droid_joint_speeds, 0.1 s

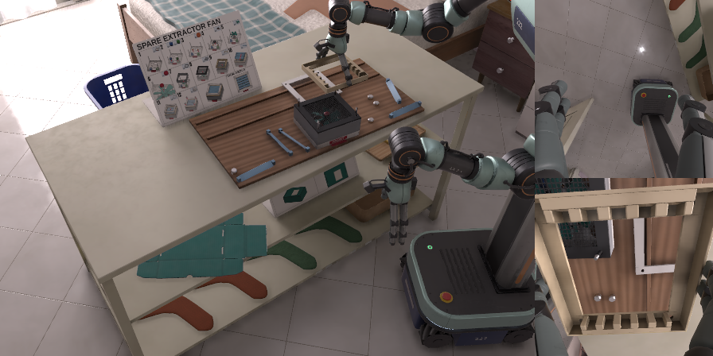R joints 29 19 74 16 -103 60, 557 -379 158, 0 -1 -100, 42 -91 0, 126, tips 0 -92 134, 12 90 136, -12 90 136. L joints 21 14 94 14 -115 91, 513 318 192, 0 0 -100, 0 -100 0, 126, tips 0 75 145, 12 -74 147, -12 -74 147. Torso joints 853. Base. Camera 847 1162 1214, -2 -70 -71, -100 5 -2

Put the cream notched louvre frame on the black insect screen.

[0.18, -0.55, -0.19, -0.50, 0.04, 0.17, 0.00, 0.000, 0.000, 0.000, 0.000, 0.000, 0.000, 0.000, 0.000, 0.000, -0.01, 0.01, 0.00, 0.01, 0.00, 0.00, 0.00, 0.000, 0.000, 0.000, 0.000, 0.000, 0.000, 0.000, 0.000, 0.000, 0.000, 0.000, 0.000, 0.00]
